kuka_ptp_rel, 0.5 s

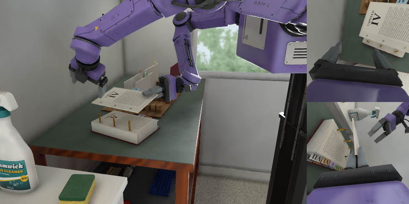R joints 86 35 45 118 -61 77 12, 494 -37 142, 85 50 -16, 10 15 98, 8. L joints 107 12 37 55 13 -50 76, 688 52 208, 21 -62 -76, -87 24 -44, 94. Torso joints 819. Base. Camera 464 862 436, 1 -94 -34, -100 0 -1

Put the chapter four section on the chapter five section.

R: PTP_REL {A1 -4.62, A2 -4.02, A3 0.34, A4 -6.76, A5 -3.33, A6 1.40, A7 2.60}
R: GRIP(0.0)
